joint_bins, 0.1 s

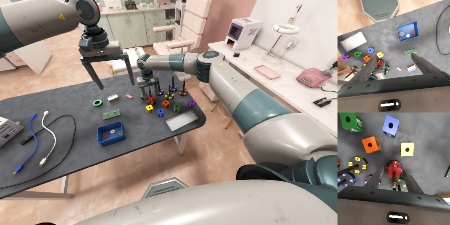R joints 85 9 -100 62 -89 79 -133, 723 -28 47, -1 0 -100, -11 99 0, 70. L joints 103 29 -87 100 -78 97 -108, 592 115 292, 0 0 -100, 0 100 0, 128. Torso joints 681. Camera 130 -17 619, 60 -14 -79, -23 -97 0

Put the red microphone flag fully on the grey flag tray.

128 128 128 128 128 128 128 140 128 128 128 128 128 128 128 255 128
